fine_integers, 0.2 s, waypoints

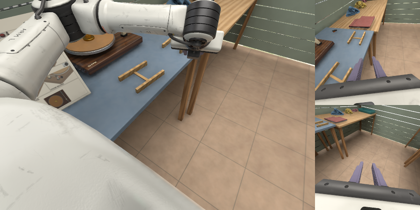R 515 -511 172, 75 31 -58, 38 -92 0, 34. L 605 220 143, 70 28 -65, 38 -93 1, 36. Base. Head 35 50. Camera 132 44 423, 53 37 -77, 57 -82 0
51457,-51150,17226,-25935,-5147,-13330,3355,60494,22009,14265,-26732,-5281,-12243,3601,0,0,0,6120,8729

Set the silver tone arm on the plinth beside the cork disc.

51560,-51135,17148,-25942,-5148,-13302,3355,60595,22010,14180,-26741,-5282,-12213,3601,-3726,-1,20,6097,8734
